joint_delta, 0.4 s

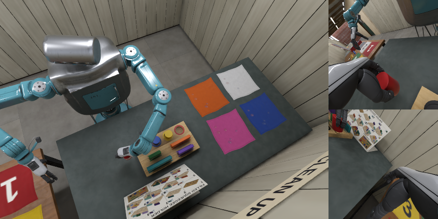R joints 77 102 -77 129 74 -47 25, 399 -407 975, 0 1 -100, 99 17 1, 96, tips 15 -12 123, 21 106 124, 4 106 125. L joints 86 13 -81 67 108 -72 -62, 505 -17 939, 1 0 -100, 34 94 0, 43, tips 15 -17 124, 22 -75 125, 4 -75 125. Torso joints 294. Base. Camera 761 25 2016, -34 24 -91, 48 88 6

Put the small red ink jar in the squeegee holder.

Rt500501501i500500500m500500500 L512611471643463597677485t501485497i499511498m500506498 B500500500
